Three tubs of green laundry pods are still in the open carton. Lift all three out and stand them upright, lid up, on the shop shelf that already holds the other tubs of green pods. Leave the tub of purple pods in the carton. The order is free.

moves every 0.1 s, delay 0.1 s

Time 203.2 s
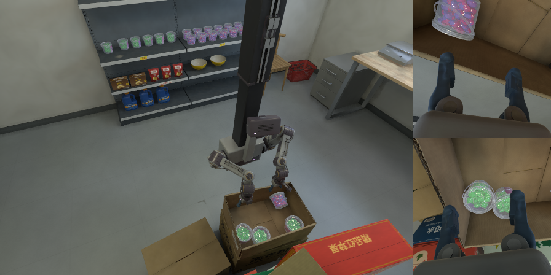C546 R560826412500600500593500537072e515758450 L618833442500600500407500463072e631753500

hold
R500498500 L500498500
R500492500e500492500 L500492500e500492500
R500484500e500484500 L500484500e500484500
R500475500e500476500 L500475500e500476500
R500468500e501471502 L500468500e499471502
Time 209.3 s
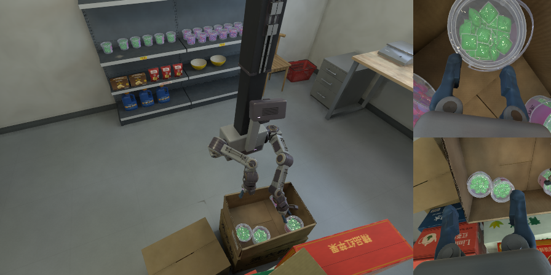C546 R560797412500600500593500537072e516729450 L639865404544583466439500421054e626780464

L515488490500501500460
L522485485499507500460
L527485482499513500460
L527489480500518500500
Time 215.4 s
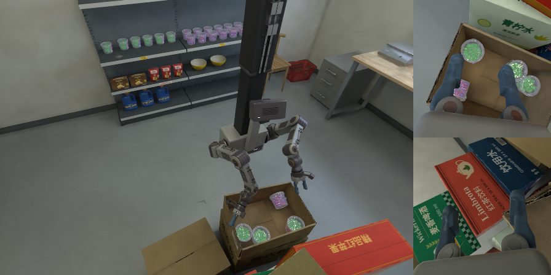C546 R536826377451550429529587541072e549749442 L640790411529579446411500454049e641731494

L497571490503485503500
L498571493503488503500
L498571497504490503500
L499570499504493503500
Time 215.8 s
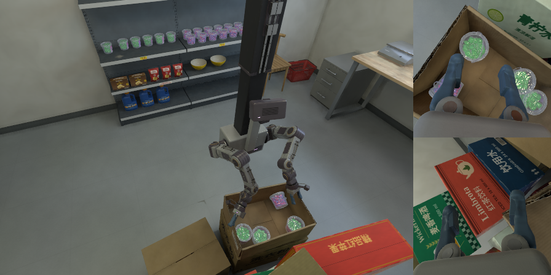C546 R536826377451550429529587541072e549749442 L639812408536581454421500439049e637741481

L499570500504494503500
L499569501504495504500
L500570501503494504500
L499569501503495504500
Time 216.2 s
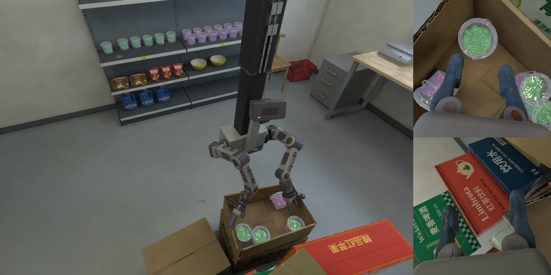C546 R536826377451550429529587541072e549749442 L638834407536585461426501433049e635753472

L500570501503495504500
L499566501504495504500
L499549501
hold
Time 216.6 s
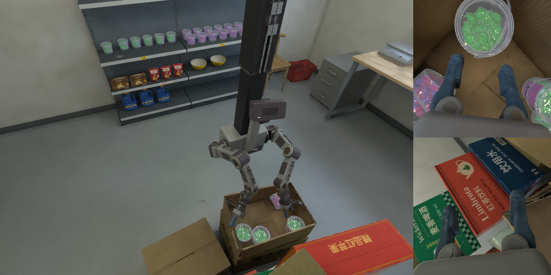C546 R536826377451550429529587541072e549749442 L638855408535587466430500429049e634768467

hold
hold
hold
hold
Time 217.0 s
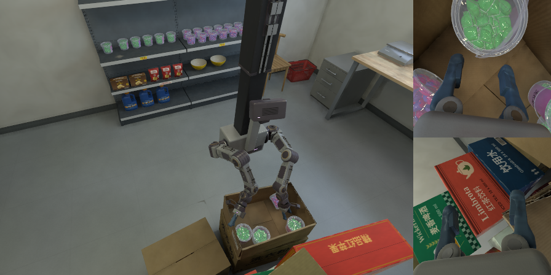C546 R536826377451550428529587541072e549749442 L638862408534588468431500427049e633773465

L505501492500494500503
L510501486499489500495
L515500481499489500500
L518498481499494500460
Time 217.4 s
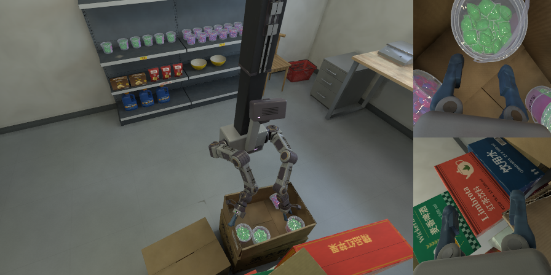C546 R536826377451550429529587541072e549749442 L640862405536588470436500423047e632775465

L523495481500503500460
L526493482500510500461
L527493480500515500500
L525495480499516500500
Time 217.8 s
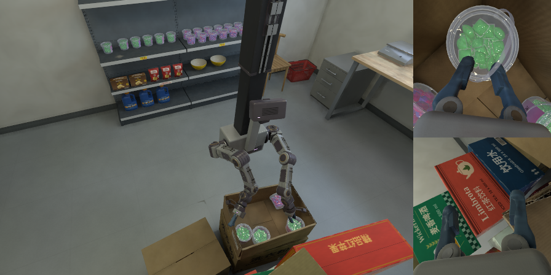C546 R536826377451550428529587541072e549749442 L648861399535588469433500426013e632779465

L517497485499512500500
R500500500
hold
L501500499
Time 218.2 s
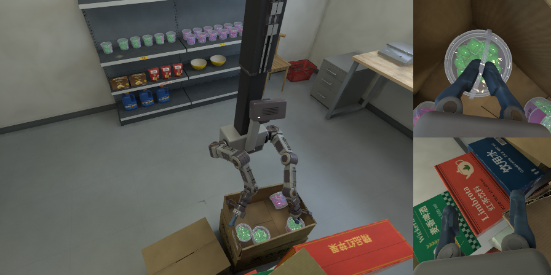C546 R536826377451550428529587541072e549749442 L652860395531588465426500433000e634780465

L500500499500501500500
hold
L500500500
hold
hold
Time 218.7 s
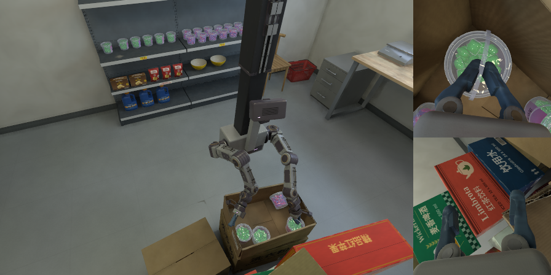C546 R536826377451550428529587541072e549749442 L652860395531588465425500434000e634780465

hold
L499494501
L498488501
L497478502
L496470503
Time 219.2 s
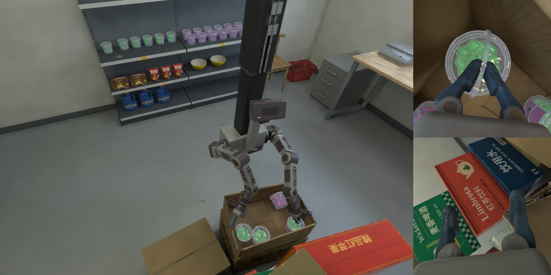C546 R536826377451550428529587541072e549749442 L651858395531588465425500434000e634778465

L495460504500501500500
L495451504500504500500
L495441503500508500500
L495434503500513500500
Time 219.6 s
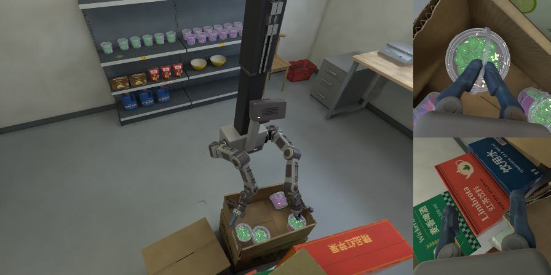C546 R536826377451550428529587541072e549749442 L650846396530588464423500436000e636769467

L495429503500516500500
L495427503501517500500
L495426502501518500500e506458525
L495426503500518500500
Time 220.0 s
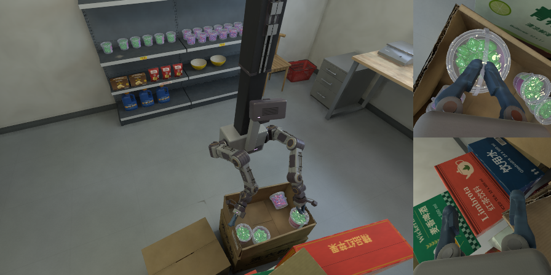C546 R536826377451550428529587541072e549749442 L648826397524588459414500449000e638754473

L495425505499518499500
L496426509498517499500
L496427514497516499500
L496429519496515498500
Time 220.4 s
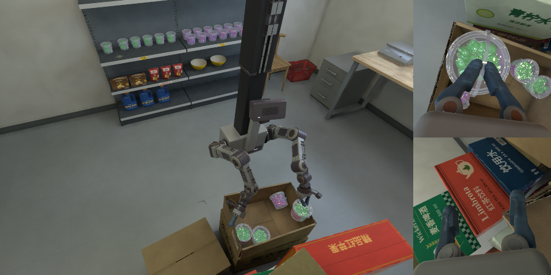C546 R536826377451550428529587541072e549749442 L647801400516587454406500467000e640739484

L496430523494515498500
L497431526493514498500
L497431528493514499500
L497431528493513499500
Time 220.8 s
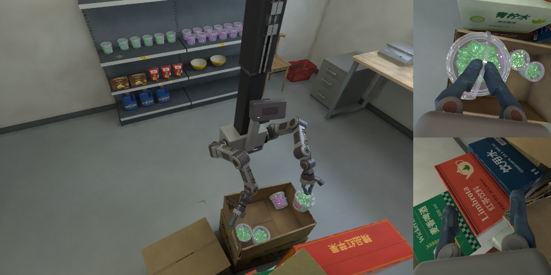C546 R536826377451550429529586541072e549749442 L646782406511584447402500480000e642731494

L496431529493513499500
L496431528492513499500
L496431529492514500500
L497431528492514500500
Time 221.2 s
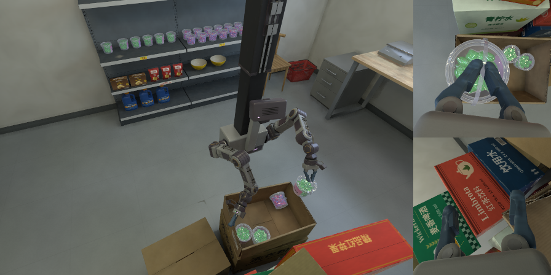C546 R536826377451550429529586541072e549749442 L645759416503579439400500495000e643723511

L497431529492514500500
L497432528492513500500e500495525
L497441525493511500500e501497516
L497452520495509501500e502499508
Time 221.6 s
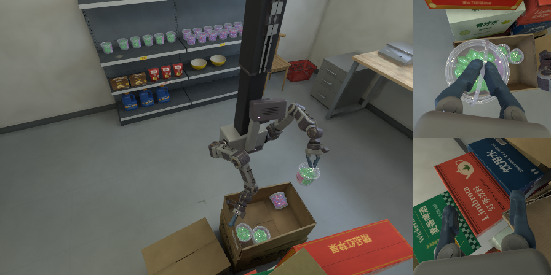C546 R536826377451550428529587541072e549749442 L644741424495575434400500508000e643722518

L498469512e500500503
L499483506
L500493502499502500500
L500497500499501500500
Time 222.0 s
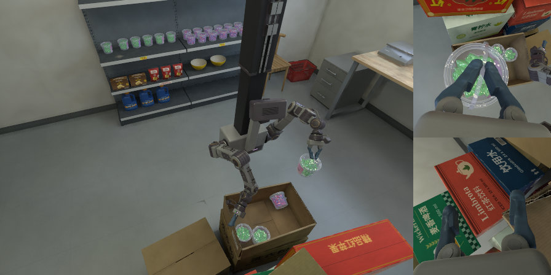C546 R536826377451550428529587541072e549749442 L643732428490572432401500514000e643721520

L500498500
hold
hold
hold
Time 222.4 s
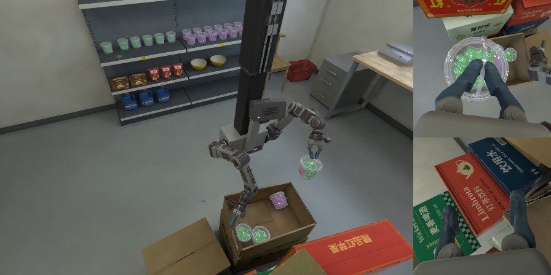C546 R536826377451550428529587541072e549749442 L643731428490572431401500515000e644721520

hold
hold
hold
hold
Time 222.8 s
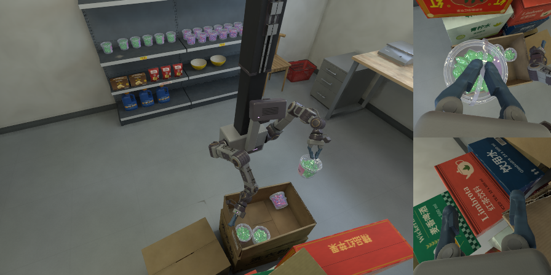C546 R536826377451550429529587541072e549749442 L643731428490572431401500515000e644721521

hold
B500502500
B500510500
B499523500
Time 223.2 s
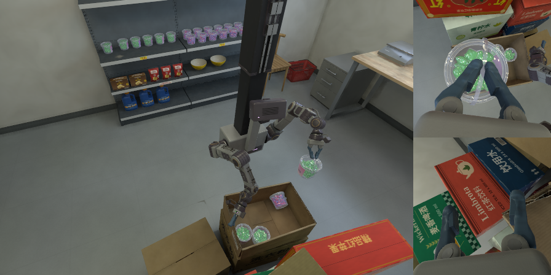C546 R536826377451550428529587541072e550749442 L643731428490572431401500515000e644721521

B499536500
B498547500
B498556501
B498562501
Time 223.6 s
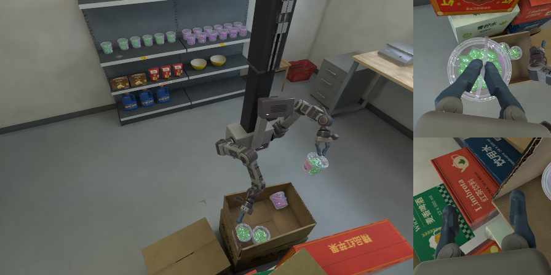C546 R550826383451550428529586541072e561749447 L658731434490572431401500514000e656721526

B498566500
B498567500
B497566500
B498561500
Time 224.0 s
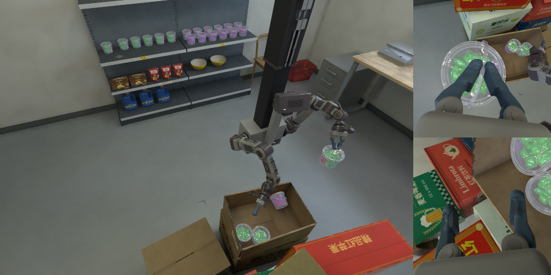C546 R576826394451550428529586541072e586749458 L683731445490572431401500514000e680721537

B498554500
B498545501
B499535501
B499522500
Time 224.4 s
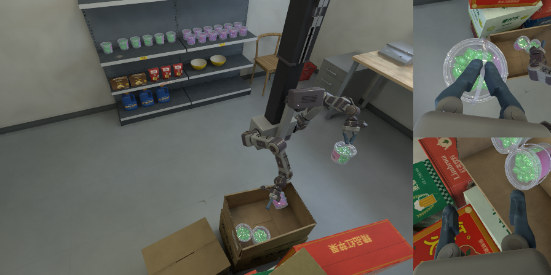C546 R596826403452550428529586541072e607749467 L704731454490572431401500514000e702721546

B500509500
hold
hold
hold
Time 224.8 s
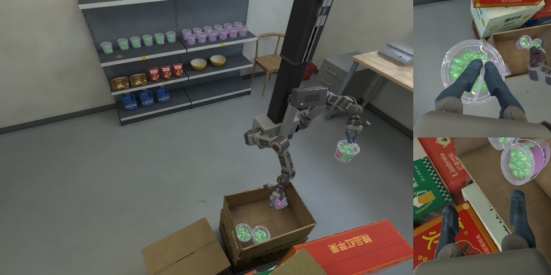C546 R599826404451550428528587541072e613749470 L706731455490572431401500514000e707721548

hold
hold
hold
hold
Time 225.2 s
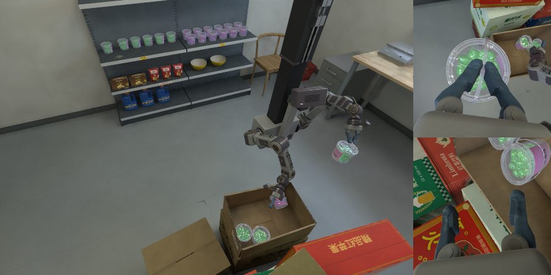C546 R599826405452550428528587541072e613749470 L707731456490572431401500514000e707721548

hold
hold
hold
R496511480
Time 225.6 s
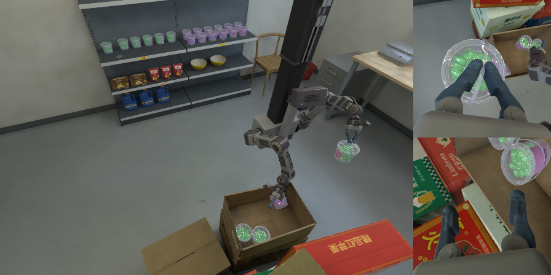C546 R599826405452550428529586541072e613749470 L707731456490572431401500514000e707721548

R493523462
R492540454
R492552458
R495562473
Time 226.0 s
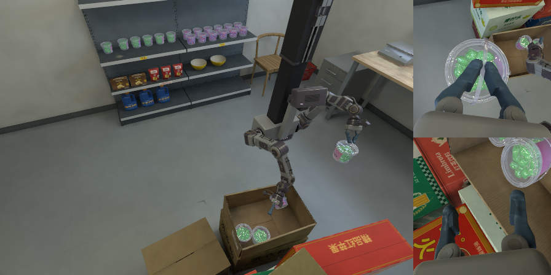C546 R597835393451550429529586541072e612760463 L707731455490572431401500514000e707721548

R497565486
R499550495
hold
hold
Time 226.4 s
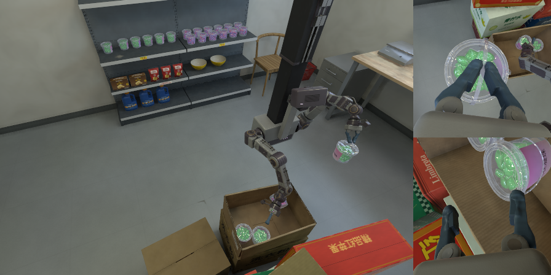C546 R596851390451550429529586541072e613774460 L707731456490572431401500514000e707721548

R500504499500500500500
hold
R500501500
hold
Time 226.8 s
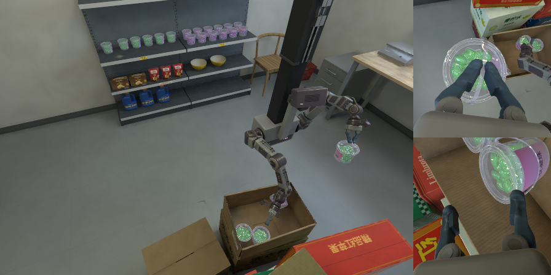C546 R596853389451550429528587541072e613777459 L707731456490572431401500514000e707721548

hold
hold
hold
hold
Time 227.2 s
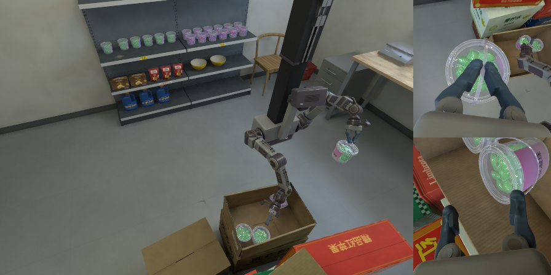C546 R596853389451550429528587541072e613777459 L707731456490572431401500514000e707721548

hold
hold
hold
hold
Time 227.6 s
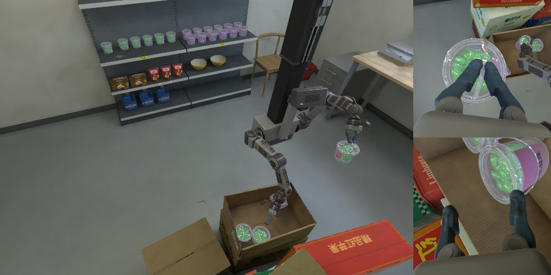C546 R596853389451550429529587541072e613777459 L707731456490572431401500514000e707721548

hold
hold
hold
hold
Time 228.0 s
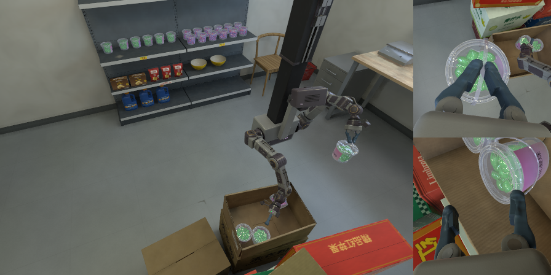C546 R596853389451550429529587541072e613777459 L707731456490572431401500514000e707721548

hold
hold
hold
hold
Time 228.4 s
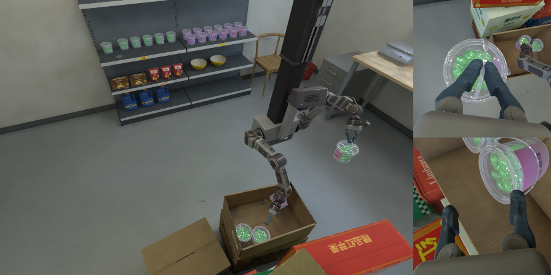C546 R596853389451550429529587541072e613777459 L707731456490572431401500514000e707721548

hold
hold
hold
hold
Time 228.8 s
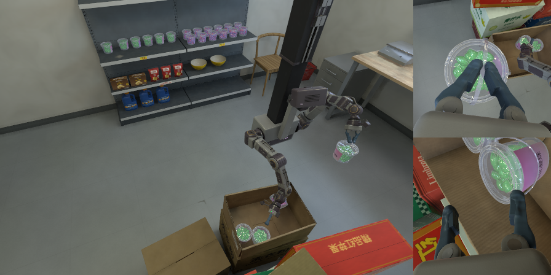C546 R596853389451550429529587541072e613777459 L707731456490572431401500514000e707721548

hold
hold
hold
hold
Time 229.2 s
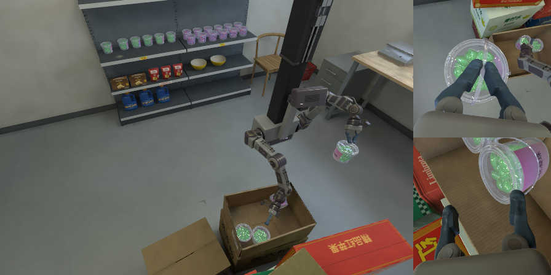C546 R596853389451550429529587541072e613777459 L707731456490572431401500514000e707721548

hold
hold
hold
hold
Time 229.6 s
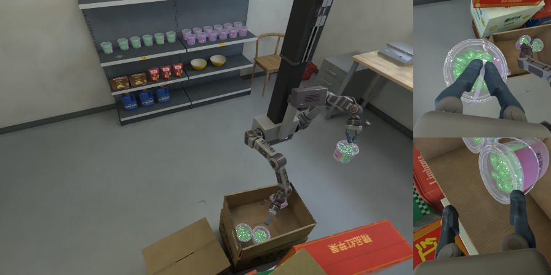C546 R596853389451550429529587541072e613777459 L707731456490572431401500514000e707721548

hold
hold
hold
hold
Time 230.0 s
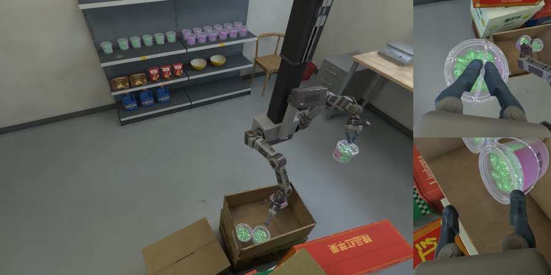C546 R596853389451550429529587541072e613777459 L707731456490572431401500514000e707721548

hold
hold
hold
hold
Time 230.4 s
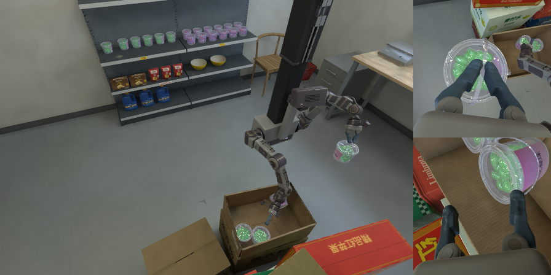C546 R596853389451550429529587541072e613777459 L707731456490572431401500514000e707721548

hold
hold
R500519500
R500537500
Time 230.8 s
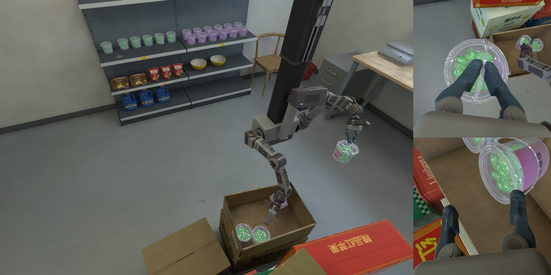C546 R596853389451550429529587541072e613777459 L707731456490572431401500514000e707721548

R499553499
R498556498
R495549494500499501500
R492538489
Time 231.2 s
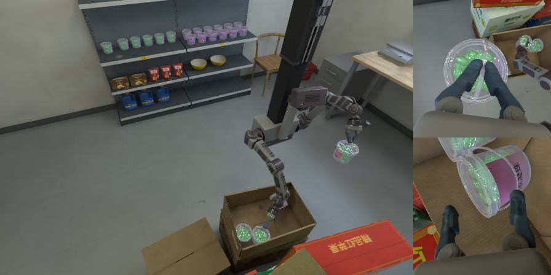C546 R596869389451550429528587541072e613795460 L707731456490572431401500514000e707721548

R491524486
R491512486
R493503489
R497497494
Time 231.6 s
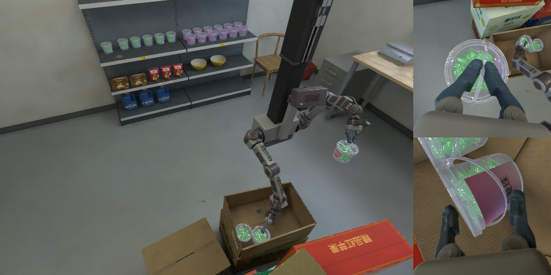C546 R593875385451550429528587542072e610803462 L707731456490572431401500514000e707721548

R501491499
R503485503
R504480505
R505477506
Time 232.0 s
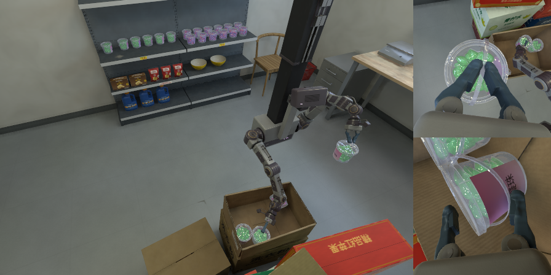C546 R593873385451550429528586542072e610801461 L707731456490572431401500514000e707721548

R504474505
R503473504
R502473503
R501474502
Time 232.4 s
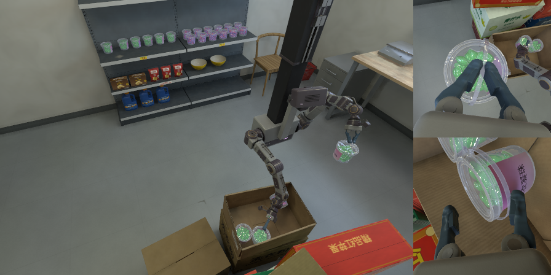C546 R595865387451550428528587542072e612792459 L707731456490572431401500514000e707721548

R500476500
R499479498
R498482496
R497486495
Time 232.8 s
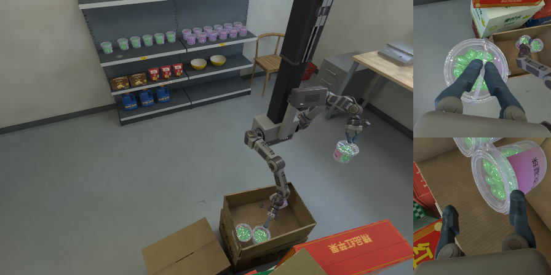C546 R595858387451550428528587542072e613784459 L707731456490572431401500514000e707721548

R497490496
hold
hold
hold
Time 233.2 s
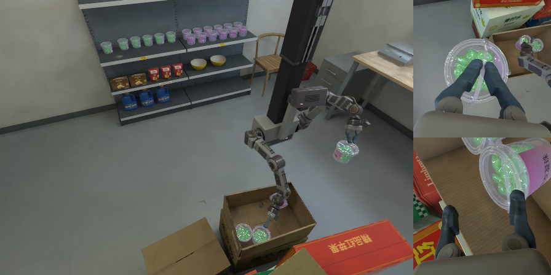C546 R594855386451550428528587542072e612780459 L707731456490572431401500514000e707721548

hold
R497496496500500499500
R495493492499501499488
R493495490
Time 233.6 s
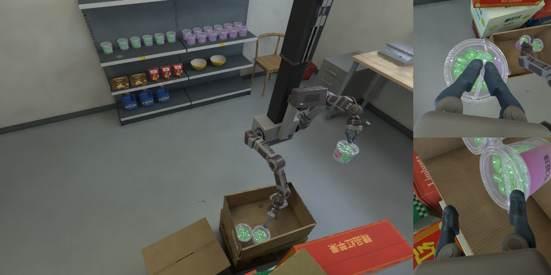C546 R593854386451550429528587542072e612780459 L707731456490572431401500514000e707721548

R494499491500500499476
R496504493500500500500
R496506494500500500472
R497507495
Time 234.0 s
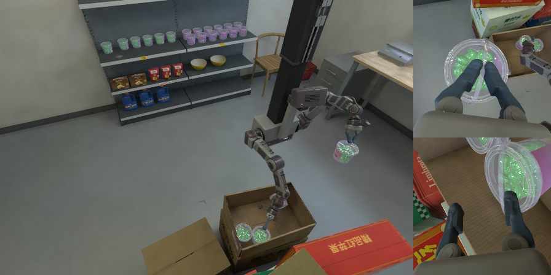C546 R592854383451550429529587541052e611780458 L707731456490572431401500514000e707721548

R497507496500500500477
R498508497
R499509498500500500483
R500511499
